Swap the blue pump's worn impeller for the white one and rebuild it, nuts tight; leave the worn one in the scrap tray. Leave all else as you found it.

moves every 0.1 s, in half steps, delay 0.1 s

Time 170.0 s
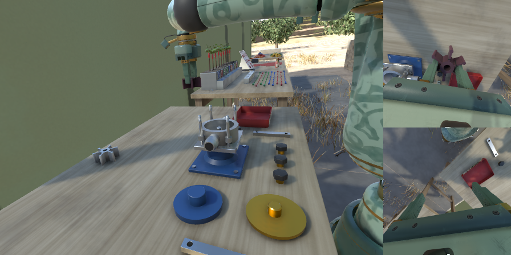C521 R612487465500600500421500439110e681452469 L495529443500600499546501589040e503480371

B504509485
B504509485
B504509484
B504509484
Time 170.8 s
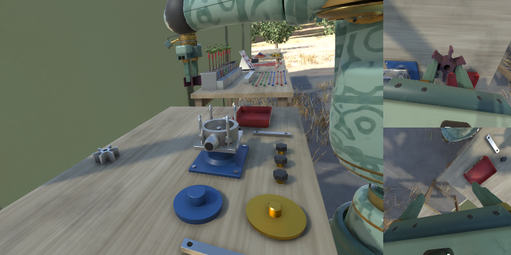C521 R614487464500600500416500446110e684452462 L496529453500600499554501584040e497480381

B502504493
B502502496
B501501498
B500501498
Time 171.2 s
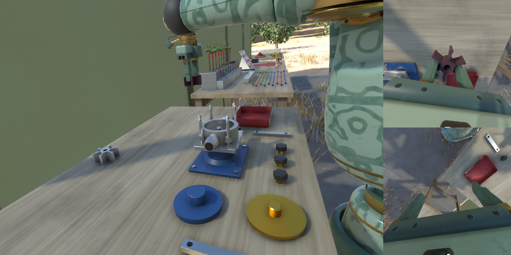C521 R615487464500600500414500448110e684452460 L496529455500600500556501583040e496480383

B501503496
B502505492
B503506489
B503507487
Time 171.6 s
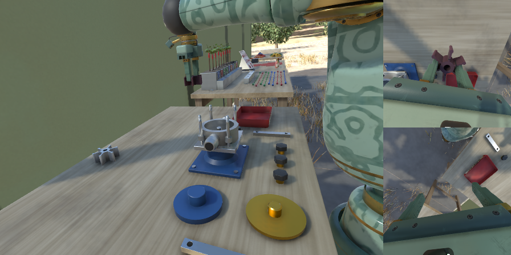C521 R615487464500600500414500449110e685452459 L497529456500600500557501582040e495480385

B504508486
B504509485
B504508486
B503507488
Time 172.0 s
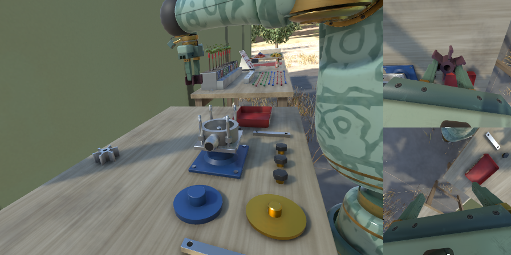C521 R616487463500600500412500453110e685452456 L497529461500600500561501580040e493480389

B503506490
B502504493
B501502496
hold
